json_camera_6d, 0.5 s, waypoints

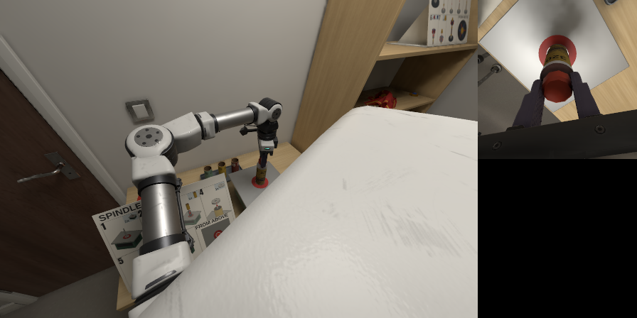R 100 8 668, 0 75 66, 1 -66 75, 34. Base. Camera 703, 0 -75 -66
{"arm": {"position": [0.100, 0.008, 0.668], "rotation": [-1.000, -0.007, 0.006, 0.010, -0.656, 0.755], "gripper": 0.034}, "base": [0.000, 0.000, 0.000]}

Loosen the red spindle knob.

{"arm": {"position": [0.100, 0.008, 0.667], "rotation": [-0.978, 0.142, -0.151, -0.207, -0.640, 0.740], "gripper": 0.045}, "base": [0.000, 0.000, 0.000]}
